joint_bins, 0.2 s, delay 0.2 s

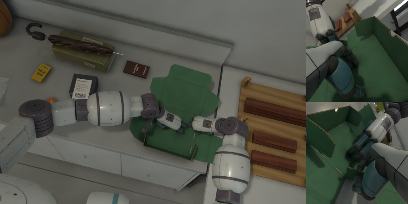R joints 6 47 11 91 83 -75 -97, 545 -540 52, 36 -7 -93, 18 98 -1, 0, tips 24 45 133, 28 64 134, 9 58 84. L joints 65 -4 -87 71 65 -47 -26, 528 -397 23, 13 -3 -99, 11 99 -1, 71, tips 20 -14 153, 31 -106 154, 6 -105 154. Torso joints 560. Base. Camera 31 -229 1342, 43 -5 -90, 7 -99 9

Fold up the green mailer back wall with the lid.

113 115 141 136 131 144 101 0 128 128 128 128 128 128 128 127 127 135 132 133 145 124 117 142 165 128 130 128 128 126 129 128 126 129 128 128 128 128
